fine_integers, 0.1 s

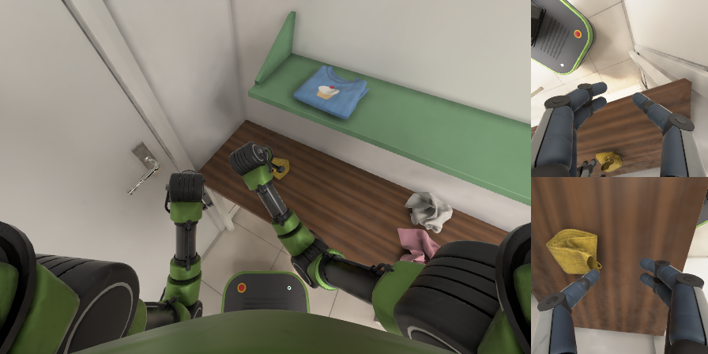R 511 6 883, 10 -5 -99, -88 46 -12, 55, tips 0 -37 146, 12 36 147, -12 36 147. L 412 227 877, 7 -4 -100, 83 55 4, 34, tips 0 26 145, 12 -25 146, -12 -25 146. Base. Camera 101 1 1531, 52 0 -85, 0 -100 0
51090,644,88269,-15871,26353,-1541,5539,0,-3653,14585,1151,3594,14678,-1152,3597,14662,41222,22668,87721,14496,26906,-16,3414,0,2617,14512,1151,-2506,14629,-1152,-2508,14643,0,0,0

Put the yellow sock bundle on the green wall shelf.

52307,55,88148,-15556,26083,-2477,4788,0,-3269,14585,1151,3289,14677,-1151,3292,14661,41226,22645,87725,14495,26906,-16,3405,0,2690,14480,1151,-2503,14635,-1151,-2497,14649,3,8,7
